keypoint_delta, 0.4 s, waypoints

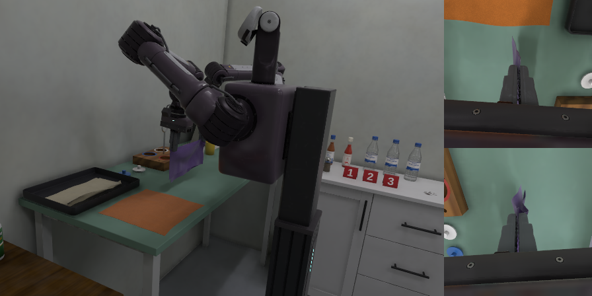R -58 314 1367, -7 100 3, 89 8 -44, 2. L -154 316 1176, -8 100 3, -89 -8 44, 2. Base. Camera 489, 2 25 97, 100 -8 0

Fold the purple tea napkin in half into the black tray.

R471499469487497507495500503 L471498468496499502488499506 B500500500
